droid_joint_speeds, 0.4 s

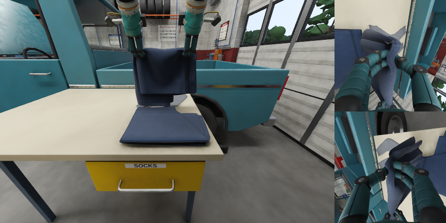R joints 95 30 -61 56 53 -70 -133, 739 -81 1082, 68 1 -74, -74 0 -68, 2, tips 0 -7 143, 12 12 145, -12 12 145. L joints 102 36 -80 58 -111 61 50, 740 108 1078, 67 0 -74, 74 -1 67, 2, tips 0 12 145, 12 -8 145, -12 -7 145. Torso joints 483. Base. Head 0 26. Camera 200 0 1071, 90 0 -43, 0 -100 0

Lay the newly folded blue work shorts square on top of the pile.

[-0.19, 0.16, -0.05, 0.51, -0.18, -0.04, 0.33, 1.00, 0.000, 0.000, 0.000, 0.000, 0.000, 0.000, 0.000, 0.000, 0.000, -0.11, 0.18, -0.07, 0.50, -0.25, -0.03, 0.42, 1.00, 0.000, 0.000, 0.000, 0.000, 0.000, 0.000, 0.000, 0.000, 0.000, 0.000, 0.000, 0.000, 0.000, 0.00, 0.00]
